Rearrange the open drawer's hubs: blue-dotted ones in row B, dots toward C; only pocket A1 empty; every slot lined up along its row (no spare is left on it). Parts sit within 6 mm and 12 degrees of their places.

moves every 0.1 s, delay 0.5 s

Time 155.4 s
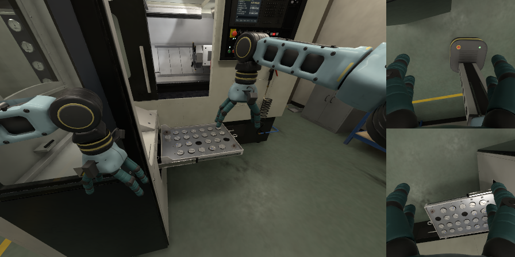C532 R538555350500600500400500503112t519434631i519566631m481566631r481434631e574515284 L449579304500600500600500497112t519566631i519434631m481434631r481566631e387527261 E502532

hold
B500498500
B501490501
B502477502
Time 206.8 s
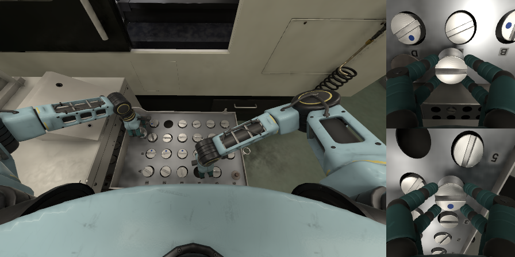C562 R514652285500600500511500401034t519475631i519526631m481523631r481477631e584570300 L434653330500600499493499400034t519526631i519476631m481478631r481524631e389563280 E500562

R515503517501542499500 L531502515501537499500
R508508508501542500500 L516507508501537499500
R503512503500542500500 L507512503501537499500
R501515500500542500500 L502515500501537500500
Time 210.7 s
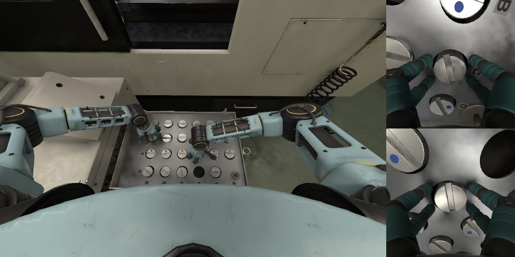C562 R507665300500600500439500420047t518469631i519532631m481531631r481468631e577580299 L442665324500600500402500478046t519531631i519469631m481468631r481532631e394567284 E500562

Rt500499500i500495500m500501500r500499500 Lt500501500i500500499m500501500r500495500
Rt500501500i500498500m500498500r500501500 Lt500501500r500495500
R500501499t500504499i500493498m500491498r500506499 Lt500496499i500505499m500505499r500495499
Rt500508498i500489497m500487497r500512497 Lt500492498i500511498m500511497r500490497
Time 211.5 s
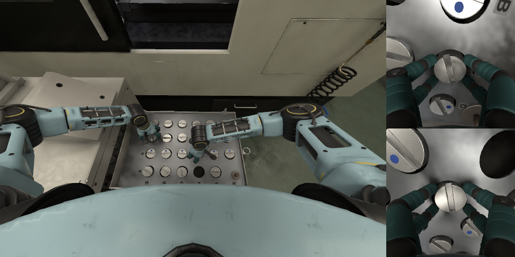C562 R507665300500600500439500420034t518475631i519525631m481526631r481473631e577580299 L442665324500600500402500478035t519525631i519474631m481473631r481525631e394567284 E500562

R500472499500493500500m500488497 L500496499500476500500
R501468497500491500500e504481508 L501497499500469500500
R501473490500490500500 L501498498500464500500
R501480478500489500500 L500499498500461500500
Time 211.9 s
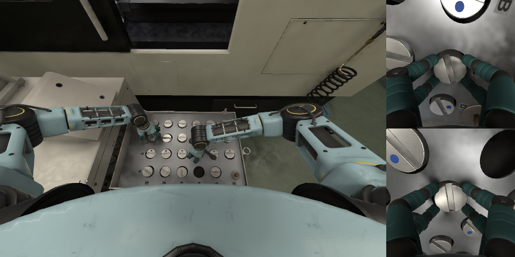C562 R507663300500600500440500420031t519477631i519524631m481525631r481475631e577580298 L442665324500600500403500475031t519523631i519476631m481475631r481524631e394567283 E500562

R502489460500488500500 L500498499501460500500e500502499
R503494445500488500500 L500498498500460500500
R503498445500489500500 L501498498500461500500
R502500456500489500500 L501499498500462500500
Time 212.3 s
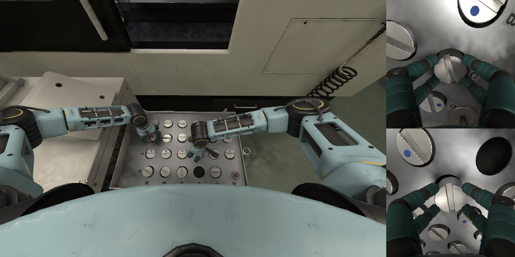C562 R507655299500600500447500415031t519477631i519524631m481525631r481475631e579575300 L442664324500600500415500448031t519523631i519476631m481475631r481524631e393567282 E500562

R501506473500489500500 L500500499500467500500
R501511487500488500500 L500502499500474500500
R501515494499488500500 L500502500500483500500
R501516497499488500500
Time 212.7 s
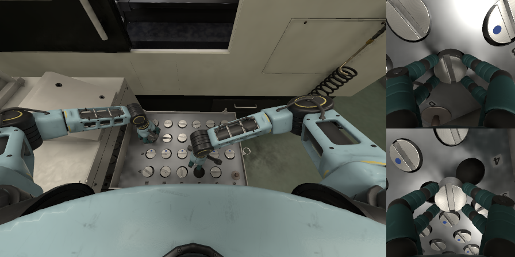C562 R507652285500600500459500409031t519477631i519524631m481525631r481475631e579575300 L442664323500600500446500416031t519523631i519476631m481475631r481524631e393568282 E500562

R501517498499489500500
R500518499500489500500
R500518499500491500500
R500515500500492500500
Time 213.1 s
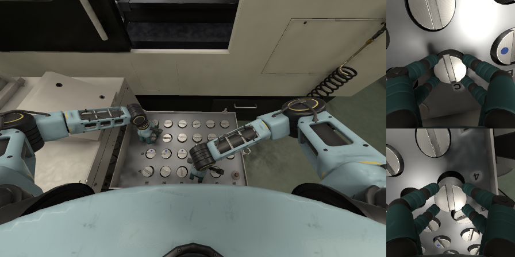C562 R508655278500600500471500404031t519477631i519524631m481525631r481475631e577577300 L442664324500600500476500403031t519523631i519476631m481475631r481524631e393570281 E500562

R501510500
hold
hold
hold
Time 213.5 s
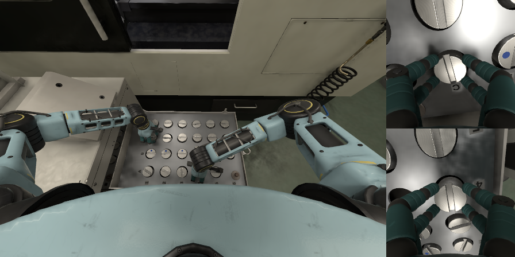C562 R508662278500600499483499401031t519477631i519524631m481525631r481475631e575579300 L442664324500600500479500402031t519523631i519476631m481475631r481524631e393570281 E500562

hold
R500499499501500500500t500503500i500495499m500494499r500506499 L500498499t500496499i500506499m500506499r500495499
R500495499t500501500i500501500m500501500r500501500 L500496499t500501500i500501500m500501500r500501500
R500478499t500498500i500502500m500502500r500498500 L501489499t500502500i500498500m500498500r500502500
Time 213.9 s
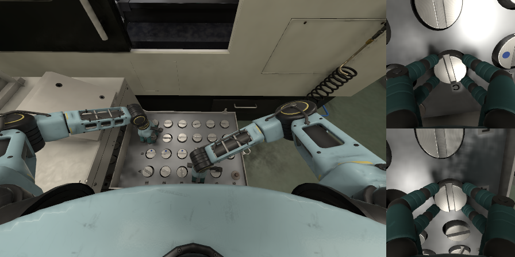C562 R508664278500600499487499401031t519477631i519524631m481525631r481475631e574579299 L442664324500600500479500402031t519523631i519476631m481475631r481524631e393570281 E500562

R502461499t500496500i500504500m500504500r500496500 L501482500500501500500t500504500i500496500m500496500r500504500
R511462499t500491500i500508500m500507500r500492500 L501481504501505500500t500508500i500492500m500492500r500507500
R525474499m500506500r500494500 L501486509500510501500m500494500
R546487499i500505500m500504500 L501493519500518501500i500495500e508495511
R566493500 L501497528500524500500t499502500e513498515
R579495500 L500498534500528500500e516499517
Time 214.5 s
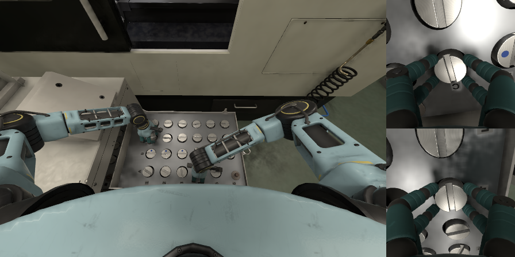C562 R508661278500600500487500401035t519475631i519526631m481527631r481474631e575577300 L442663323500600500479500402035t519525631i519474631m481473631r481526631e392569280 E500562

R584495498e584474445 L500498536500529500500e518500518
R584495497e585481421 L500498536501529500500e520500519
R582496497e576483406 L499499535501530500500
R570497497 L499499529501530500500
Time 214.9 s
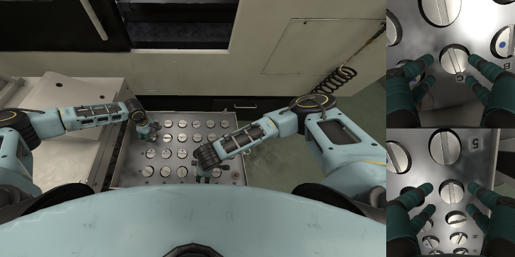C562 R517652278500600500487500401049t519467631i519533631m481533631r481468631e589570299 L442659328500600500466500406049t519532631i519467631m481468631r481532631e394567283 E500562

R553498498 L499500522501529500500
R531501498 L499506513501525500500
R515504499e506499482 L499512506501520500500
R505507499 L499516501501512500500
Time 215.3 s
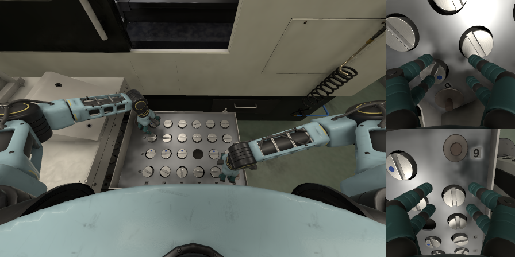C562 R543650278499600500487500401050t519467631i519533631m481533631r481467631e616563276 L442659339500600499437499422049t518533631i519467631m481467631r481533631e399567289 E500562

R502507499 L500516499
L500512498
L500506499500501500500
hold
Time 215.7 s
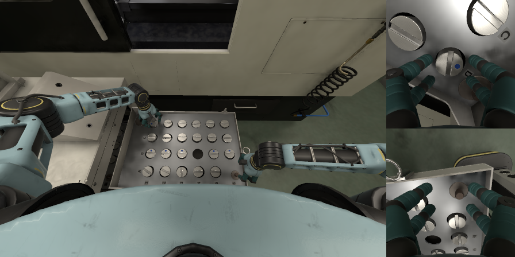C562 R560650279500600500487500401050t519467631i519533631m481533631r481467631e625559260 L441660347500600500415500447049t518533631i519467631m481467631r481533631e403568292 E500562

hold
hold
hold
Lt500495500i500505500m500505500r500495500
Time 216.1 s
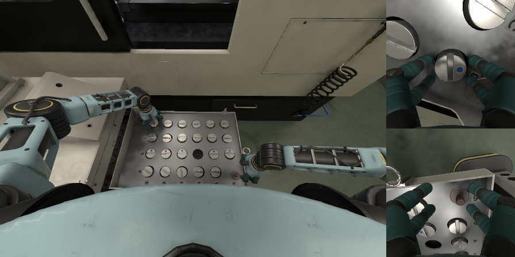C562 R561652278500600500487500401050t519467631i519533631m481533631r481467631e625560260 L441665347500600500412500452049t518533631i519467631m481467631r481533631e405571292 E500562

hold
Lt500495500i500505500
Lt500495500i500505500m500505500r500495500
Lt500495500i500505500m500505500r500495500
Lt500495500i500505500m500505500r500495500
Lt500501500i500505500m500505500r500495500
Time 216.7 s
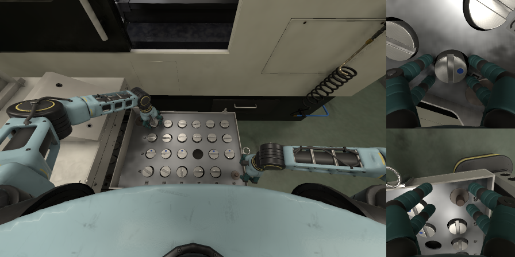C562 R561653279500600500487500401050t519467631i519533631m481533631r481467631e624560260 L441665347500600500412500452046t518531631i519469631m481468631r481532631e405571292 E500562

Li500500499m500501500r500495500
Lt500497499i500504499m500504499r500497499
Lt500493499i500509498m500509498r500491498
Lt500490498i500513497m500513497r500488497
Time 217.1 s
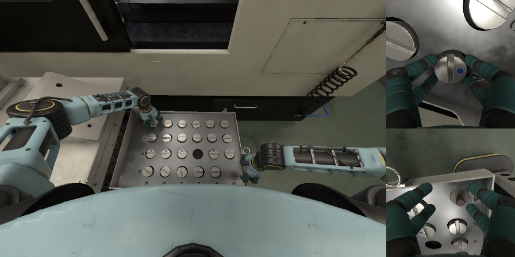C562 R561653279500600500487500401050t519467631i519533631m481533631r481467631e624560260 L441665347500600500412500452035t518525631i519474631m481473631r481527631e405571292 E500562

Lt500492498r500488497
L499496499500502500500m500512497
L499487499500507500500
L500476500500514500500
L500469499500521500500
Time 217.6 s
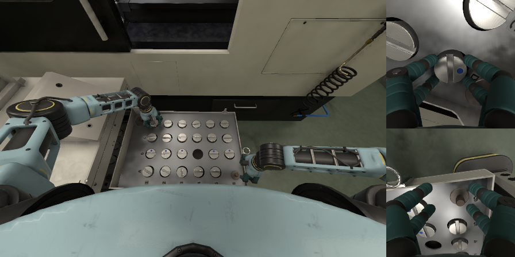C562 R561653279500600500487500401050t519467631i519533631m481533631r481467631e624560260 L441665347500600500412500452032t518524631i519476631m481475631r481525631e405571292 E500562

L504470496500526500500
L512476490500529500500
L527484480500530500500
L544491467500531500500e505494506
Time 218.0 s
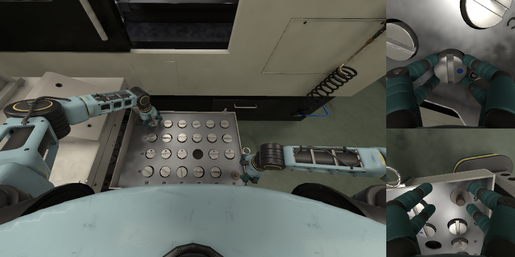C562 R561652278500600500487500401050t519467631i519533631m481533631r481467631e625560260 L441662347500600500409500458031t519524631i519476631m481475631r481524631e404569291 E500562

L558496457500531500500
L565498452500530500500
L567498450499530500500
L567499449499530500500
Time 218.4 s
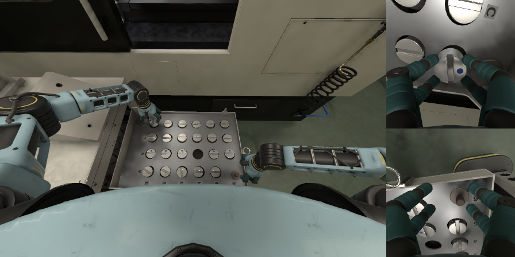C562 R561652278500600500487500401050t519467631i519533631m481533631r481467631e625560260 L445653344500600500401500488031t519524631i519476631m481475631r481524631e401565291 E500562

L567499449499530500500
L567499449500530499500e542508517
L568499449500531499500e549507517
L567499449500531499500
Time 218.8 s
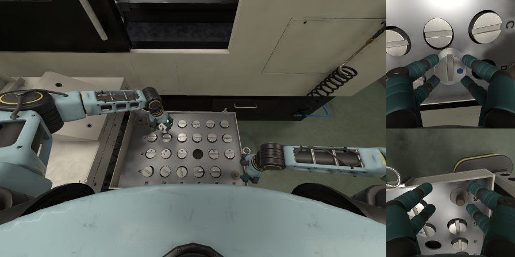C562 R561652278500600500487500401050t519467631i519533631m481533631r481467631e625560260 L465652330500600501403499523031t519524631i519476631m481475631r481524631e405565294 E500562

L560499454499530500500
L547500464499530500500
L531503476500530499500
L516507487500530499500
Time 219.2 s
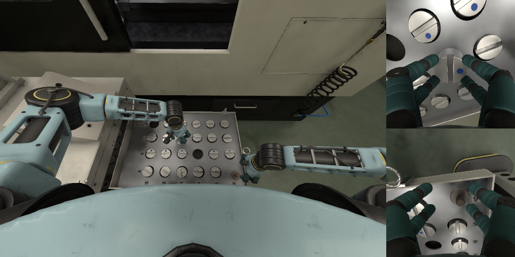C562 R561652278500600500487500401050t519467631i519533631m481533631r481467631e624560260 L487652314500600500416499555031t519524631i519476631m481475631r481524631e418568300 E500562

L506512494500530499500
L501515498500531500500
L499517499500531500500
L499517500500530500500
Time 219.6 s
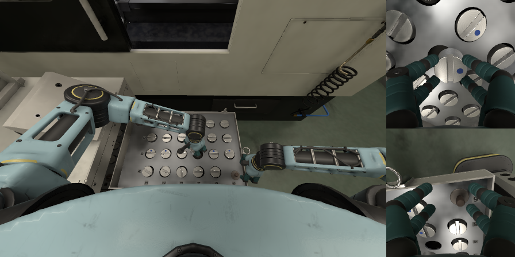C562 R560652279500600500487500401050t519467631i519533631m481533631r481467631e624560260 L504653302499600500440500580031t519524631i519476631m481475631r481524631e433570303 E500562

L499517499500527499500
L499516499500523499500e506503499
L499513499500516500500e507500500
L499507499500509500500e505500500
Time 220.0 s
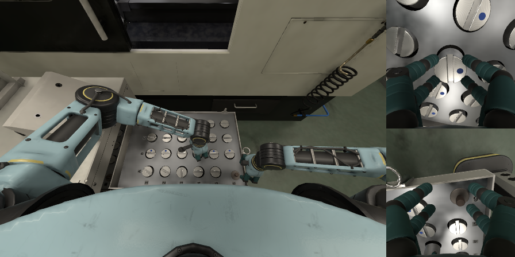C562 R560652279500600500487500401050t519467631i519533631m481533631r481467631e624560260 L506658301499600500471500596031t519524631i519476631m481475631r481524631e437571303 E500562

L499503499
hold
hold
hold
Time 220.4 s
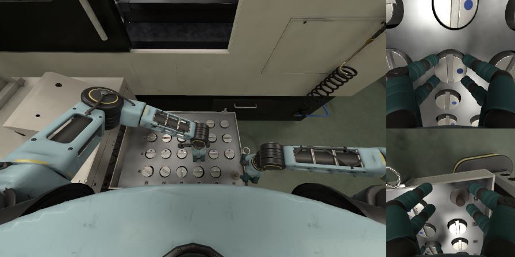C562 R560652279500600500487500401050t519467631i519533631m481533631r481467631e624560260 L506664301500600500500500600031t519524631i519476631m481475631r481524631e439572303 E500562

hold
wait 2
L498499500
hold
hold
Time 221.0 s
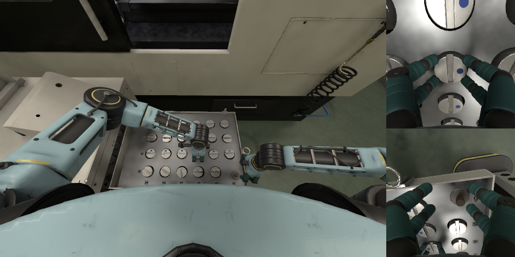C562 R560652279500600500487500401050t519467631i519533631m481533631r481467631e624560260 L506664301500600500502500600031t519524631i519476631m481475631r481524631e439572303 E500562

L499499499
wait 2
R499499499 L500499499t500497500i500506499m500506499r500494499
R499498499 L500497499t500501500i500501500m500501500r500501500
R499499499 L500489499t500502500i500498500m500498500r500502500
R497500499500501500500 L498482498t500504500i500496500m500496500r500504500
R488501499500506500500 L490482496500501500500t500507500i500492500m500492500r500507500
R473500499500511500500 L478487492500503500500t500507500
R449500500500519500500 L457493484500505500500
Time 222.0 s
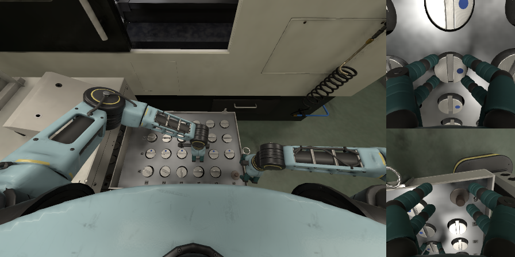C562 R560652278500600500487500401050t519467631i519533631m481533631r481467631e624560260 L506664301500600500502500600033t519524631i519475631m481475631r481525631e439572303 E500562

R428499500500526500500 L438497478500507500500m500498500
R413499499500531500500e436546568 L426499473500508500500e439483489
R406499498500533500500 L421500471500508500500e434483482
R404499497500534501500 L421499469499508500500e425493467
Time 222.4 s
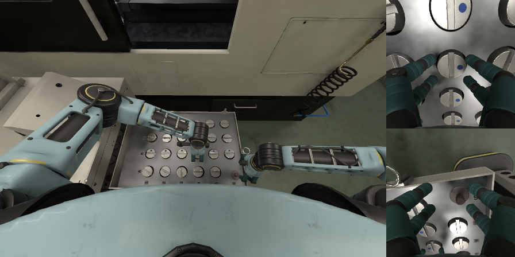C562 R557653279500600500482500402050t519467631i519533631m481533631r481467631e622562264 L503659300500600500503500600046t519531631i519469631m481469631r481531631e435569304 E500562

R404498497501534501500 L420499468499508501500e417504448
R404498497501534501500 L420500468499508501500e415508429
R407498497501534501500 L422500470500508501500e422503417
R423498497501534501500 L435500475500508501500e442497425
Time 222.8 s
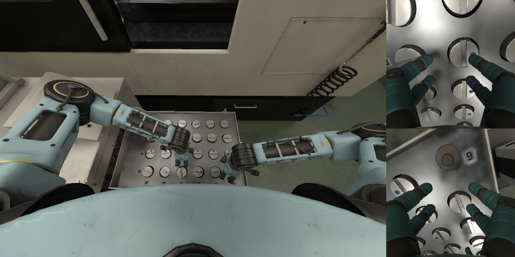C562 R533653278501600500452500412050t519467631i519533631m481533631r481467631e605576284 L482659292501600501511499599050t519533631i519467631m481467631r481533631e417564300 E500562

R443500498501533502500 L451501480500508501500e462492442
R468511499501528502500 L472506488500507502500e481498466
R486524500500522502500 L487512494500506502500
R497533501500514501500 L496516498
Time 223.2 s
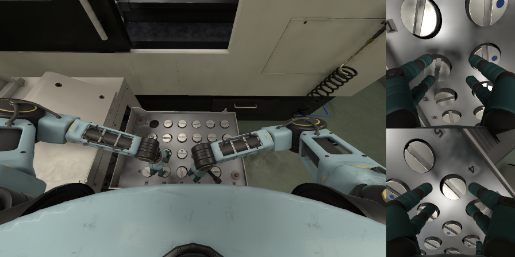C562 R502653278502600500423501437050t519467631i519533631m481533631r481467631e575590292 L457658283501600500520500598050t519533631i519467631m481467631r481533631e390565280 E500562

R501534501 L499517499
R502525500 L500512499
hold
R502505499501500501500
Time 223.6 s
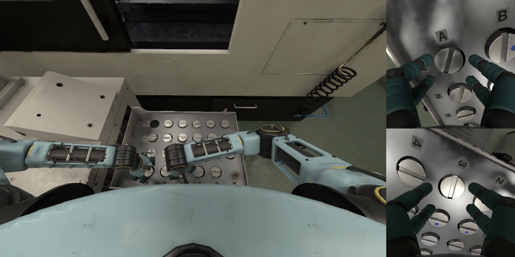C562 R487656277501600500406501466050t519467631i519533631m481533631r481467631e562596290 L445660278500600500528500596050t519533631i519467631m481467631r481533631e381565266 E500562

L501501499500500500500
hold
hold
Rt500505500i500495500m500495500r500505500 Lt500495500i500505500m500505500r500495500
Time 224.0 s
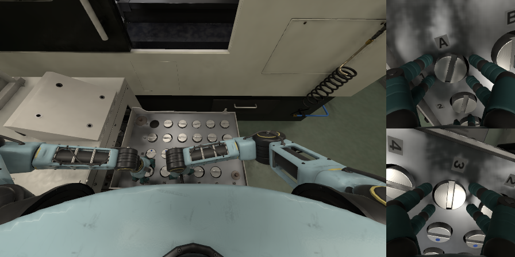C562 R487665277501600499404501472050t519467631i519533631m481533631r481467631e562599287 L444665278500600500530500595050t519533631i519467631m481467631r481533631e382567266 E500562

hold
Rm500495500 Lt500495500i500505500
Rt500505500i500495500m500495500r500505500 Lt500495500i500505500m500505500r500495500
Rt500505500i500495500m500495500r500505500 Lt500495500i500505500m500505500r500495500
Rt500505500i500495500m500495500r500505500 L500501500t500495500i500505500m500505500r500495500
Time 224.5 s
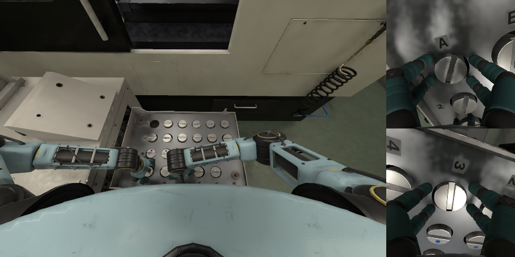C562 R487665277500600500404500472049t519468631i519533631m481532631r481468631e562599287 L444665278500600500530500595049t519532631i519467631m481467631r481533631e382567267 E500562

Rt499500500i500495500m500495500r500505500 Lt500501500i500505500m500505500r500495500
Ri500495500m500499500r500501500 Lt500501500i500506500m500501500r500495500
Rt500503499i500496499m500495499r500504499 Li500506500r500495500
Rt500508498i500492497m500491497r500509497 Lt500497499i500503499m500504499r500496499
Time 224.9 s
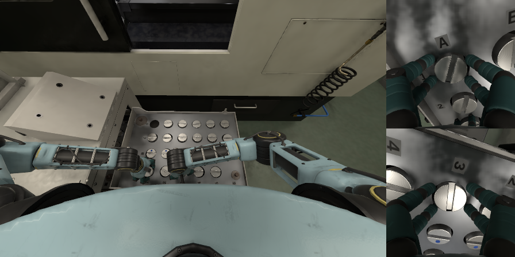C562 R487665278500600500404500472039t519473631i519529631m481528631r481472631e562599287 L444665278500600500530500595039t519526631i519471631m481471631r481529631e382567267 E500562

Rt500510498i500489497m500488497r500513497 Lt500494499i500508498m500509498r500491498
Rt500508498i500489497m500488497r500512497 Lt500491498i500513496m500514496r500487496
R501499500500496500500 L500496499
R501497500500490500500i500489497 L500487499500498500500
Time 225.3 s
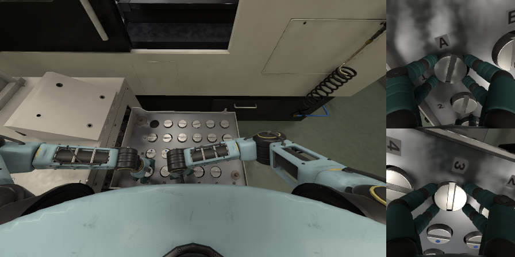C562 R487665278500600500404500472035t518474631i519525631m481526631r481474631e562599287 L444665278500600500530500595035t519526631i519474632m481473631r481526632e382567267 E500562

R501497500500481500500 L501477500500496500500m500512497
R500497500500472500500 L501470500500494500500
R500498500500465500500 L501470505500493500500
R500498499500461500500 L501476515500492500500
R501498500500460500500 L500484534500492500500
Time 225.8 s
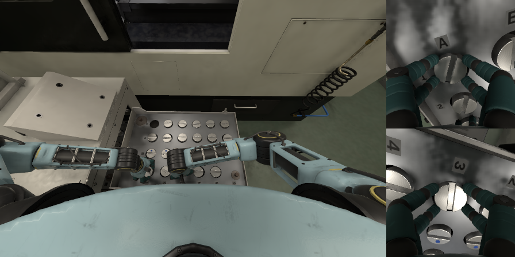C562 R487665277500600500405500469032t519476631i519525631m481525631r481476631e562599287 L444664278500600500530500595031t519523631i519476631m481475631r481525631e382566266 E500562

R501499500500460500500 L499492556500492500500
R501499500500460500500 L499496573500492500500
R501499500500460500500 L499497583501492500500
R501499500500459500500 L499497586501491500500e523500538
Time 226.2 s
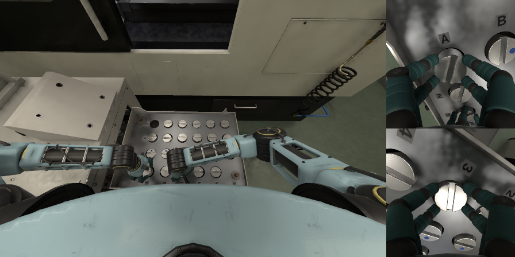C562 R487664278500600500419500441032t519476631i519525631m481525631r481476631e561595290 L444655279500600500523500597031t519523631i519476631m481475631r481525631e380562263 E500562

R501499500500459500500 L499497587501491500500e527499540
R500500500500463500500 L498497587501492500500
R501501500500469500500 L498497588501492500500
R501502500500479500500 L499498578502492500500
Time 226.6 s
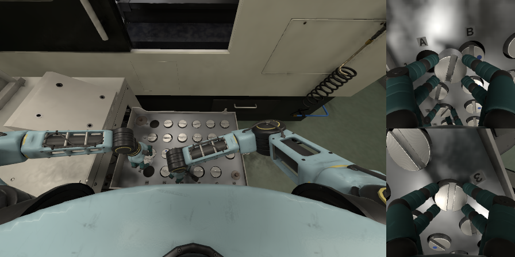C562 R487664278500600500454500411032t519476631i519525631m481525631r481476631e560591294 L443653297500600499514501599031t519523631i519476631m481475631r481525631e383562271 E500562

R501501499500488500500 L500498561502492500500
L500502539502492501500
L500507520502492501500
L499512507501491501500
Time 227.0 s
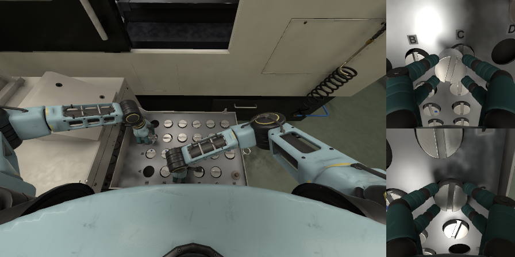C562 R487664278500600500497500400032t519476631i519525631m481525631r481476631e558587296 L442653325500600499505501600031t519523631i519476631m481475631r481525631e392562284 E500562

L500515501501491501500
L500517499501492500500
L501518499501492500500
L500518499501493500500
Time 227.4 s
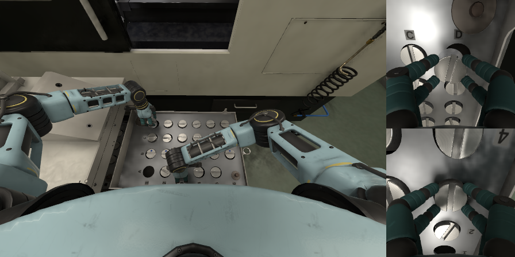C562 R487664278500600500511500401032t519476631i519525631m481525631r481476631e557586297 L441653345501600499495501600031t519523631i519476631m481475631r481525631e401564290 E500562

L500517499500494500500
L501512499500496500500
L501507499
hold
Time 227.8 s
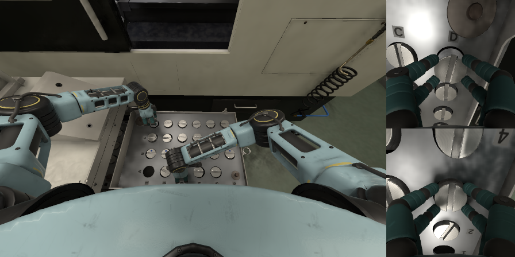C562 R487664278500600500511500401032t519476631i519525631m481525631r481476631e557586297 L441658346500600500486500599031t519523631i519476631m481475631r481525631e403567291 E500562

L500500499501499501500
hold
hold
L501498499500500500500
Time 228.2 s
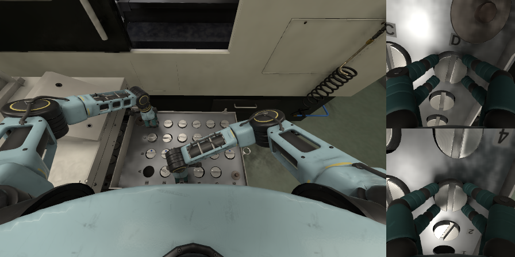C562 R487664278500600500511500401032t519476631i519525631m481525631r481476631e557586297 L441664346501600499479501598031t519523631i519476631m481475631r481525631e405570291 E500562

Rt500505499i500492498m500491498r500508498 L501499499t500495499i500508498m500509498r500491498
R501498499t500502499i500497499m500497499r500503499 L501498499t500498499i500503499m500503499r500497499
R501496499t500499500i500501500m500501500r500499500 L501496499t500501500i500499500m500499500r500501500
R501489499t500497500i500503500m500503500r500497500 L501489499t500503500i500497500m500497500r500503500
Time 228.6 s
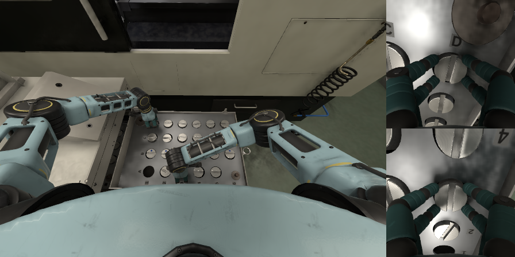C562 R487664278500600500511500401032t519476631i519525631m481525631r481476631e557586297 L441664346500600500478500598031t519523631i519476631m481475631r481525631e405570291 E500562

R501482501t500495500i500505500m500505500r500495500 L501482497t500505500i500495500m500495500r500505500e494489500
R504482510t500492500i500507500m500507500r500492500 L504481488500502500500t500509500i500492500m500492500r500508500e490487498
R507487522r500494500 L509487475500505500500t500507500i500494500m500495500r500506500
R513493545 L517493453500509500500
R519497564e521481509 L524497433499512500500r500501500
